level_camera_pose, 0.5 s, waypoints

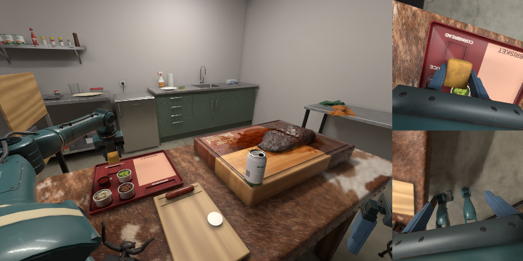R 303 269 129, 0 100 0, 80 0 -61, 110. L -380 397 630, -11 97 21, 88 0 48, 45. Base. Camera 499, 0 39 92, 100 0 0
R576567282500600500580500439110 L405599407489597521588500548045 B500500500

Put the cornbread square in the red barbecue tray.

L399606413489597523589500545044
